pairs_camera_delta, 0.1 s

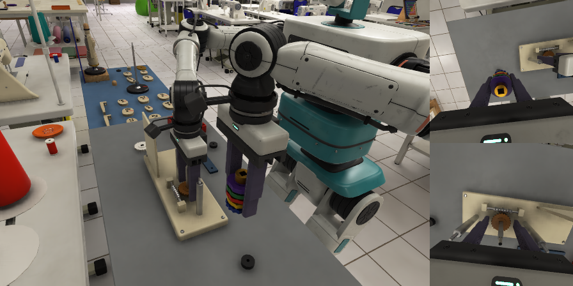R -71 116 711, -4 84 53, -43 -50 75, 70. L 47 100 483, -4 85 53, -44 -49 75, 50. Base. Camera 532, 4 -84 -54

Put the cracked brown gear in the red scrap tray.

R: position x=+0 y=+1 z=+0 rotation rx=-0.1 ry=+0.0 rz=+0.1 grip=-40 | L: position x=+0 y=+0 z=+0 grip=-9
